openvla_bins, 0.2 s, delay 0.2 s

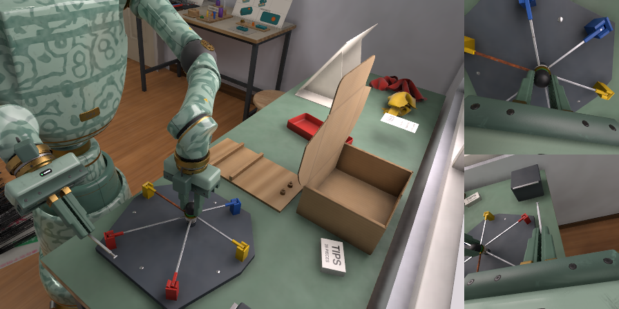R -245 123 528, 61 79 0, -58 45 -68, 3. L -91 116 711, -9 80 60, 87 35 -34, 25. Base. Camera 596, 9 -79 -60

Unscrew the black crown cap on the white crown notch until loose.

128 128 128 128 128 128 0 128 128 128 135 64 78 0 128 128 128
